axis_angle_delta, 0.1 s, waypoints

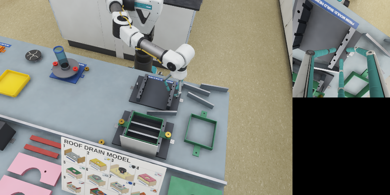R 501 314 928, -2 -1 -100, 1 100 -1, 42, tips 0 -28 200, 24 13 199, -23 14 199. Base. Camera 1219 307 1861, -55 -12 -83, -27 96 5

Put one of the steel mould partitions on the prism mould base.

position: 0.2 -0.2 4.0; rotation: -0.97 -0.25 0.06 0.1; gripper: 4.2; thumb: 0.0 0.0 0.0; index: 0.0 0.0 0.0; middle: 0.0 0.0 0.0
